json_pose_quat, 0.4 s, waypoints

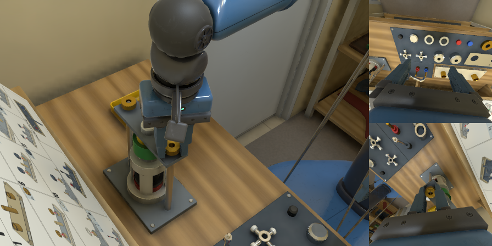R 680 -47 198, 0 0 -100, 93 -37 0, 25. L 467 221 184, 27 0 -96, 0 100 0, 94. Base. Camera 916 297 703, -41 -54 -73, -84 54 6
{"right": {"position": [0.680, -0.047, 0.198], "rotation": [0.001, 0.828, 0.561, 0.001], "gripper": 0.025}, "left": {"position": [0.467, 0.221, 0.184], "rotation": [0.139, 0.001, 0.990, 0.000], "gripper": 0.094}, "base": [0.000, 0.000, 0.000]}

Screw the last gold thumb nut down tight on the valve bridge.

{"right": {"position": [0.679, -0.047, 0.199], "rotation": [0.002, 0.969, 0.247, 0.000], "gripper": 0.040}}
